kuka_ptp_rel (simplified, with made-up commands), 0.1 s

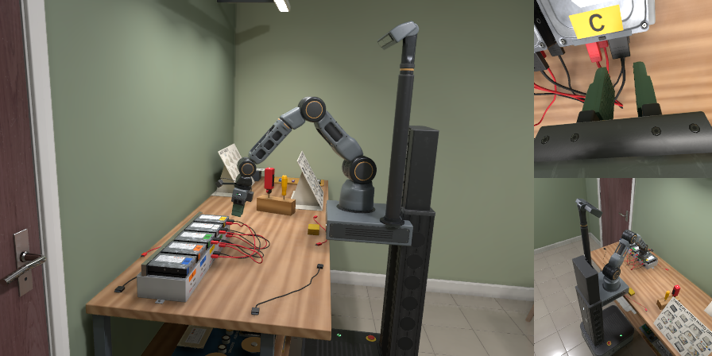R joints -15 36 104 -4 31 19, 536 121 130, 17 1 -99, -1 -100 -1, 25. Torso joints 548. Base. Camera 217 1671 598, 13 -97 -20, -99 -14 3

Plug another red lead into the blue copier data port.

PTP_REL {A1 2.23, A2 0.89, A3 -1.93, A4 0.05, A5 0.53, A6 -0.17}
GRIP(28.0)
